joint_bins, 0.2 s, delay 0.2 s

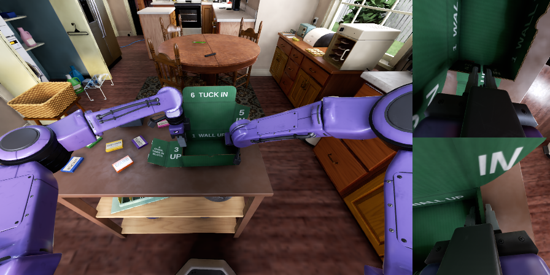R joints 130 13 34 101 -89 -41 96, 609 -108 838, 59 -1 -81, 7 -100 6, 21. L joints 101 32 80 84 -48 -98 -5, 565 113 874, 3 -9 -100, -100 -7 -2, 17. Torso joints 633. Base. Head 2 46. Camera 127 3 1351, 70 2 -72, 3 -100 0

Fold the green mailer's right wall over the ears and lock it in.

123 126 126 124 124 131 129 65 127 127 128 126 128 128 127 48 128 128 128 128 128 128
